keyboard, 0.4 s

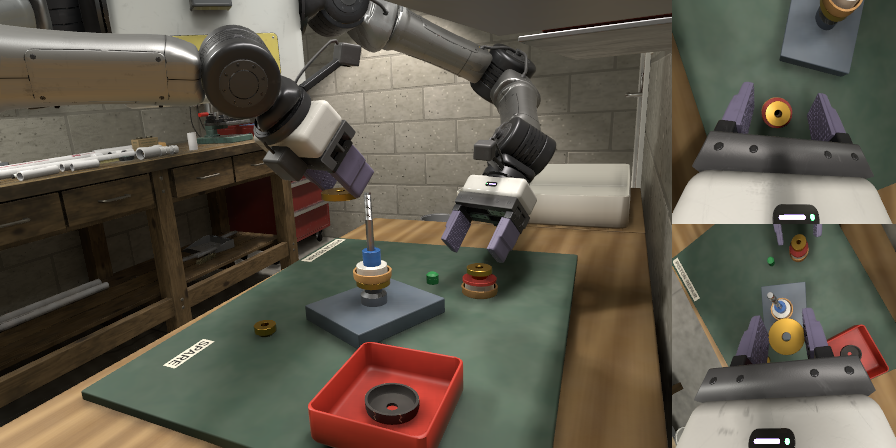R 2 89 568, 54 71 45, 64 0 -76, 43. L 183 216 667, -55 70 -45, -64 0 77, 67. Base. Camera 306, -2 25 97, 100 8 0

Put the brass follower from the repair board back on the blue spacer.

R> d28 r3 w41 x6 L> d2 f1 q1
